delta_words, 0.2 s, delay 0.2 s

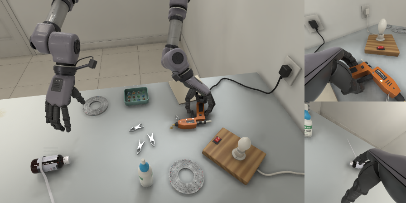R -287 497 422, -1 100 0, -25 0 -97, 96, tips 15 -12 123, 26 105 124, 5 106 125, -16 106 122, -40 102 103. L 149 603 508, -7 90 -43, -99 0 16, 53, tips 15 -13 124, 24 -81 125, 5 -81 125, -11 -40 66, -27 -37 59. Camera 1376, -4 73 68, 100 5 0

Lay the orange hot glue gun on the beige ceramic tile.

R right 0 L right 4 down 1 away 22 tipaway 0 close 10t500495500i500505500m500505500r500500500l500500500
